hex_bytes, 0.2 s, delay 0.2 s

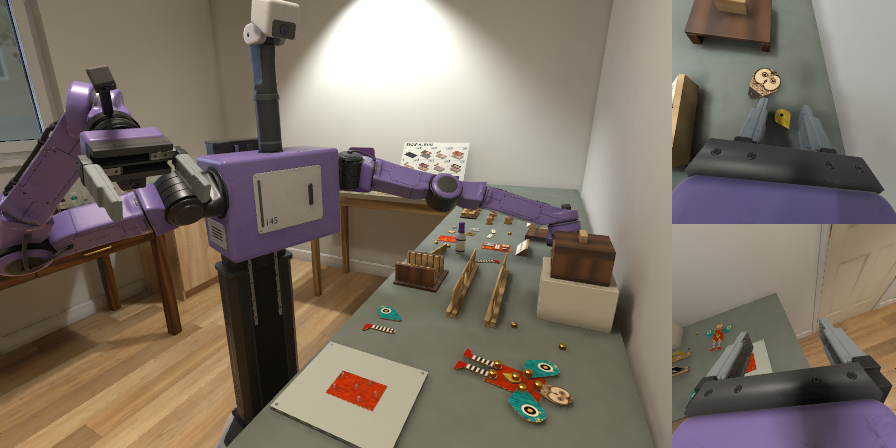R -214 89 429, 64 48 -59, -68 1 -73, 94. L 730 454 1089, 50 67 55, 74 -1 -67, 44. Base. Camera 472, -1 29 96, 100 4 0

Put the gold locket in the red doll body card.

80080080080080080000082E8027D3800800800D42800800800
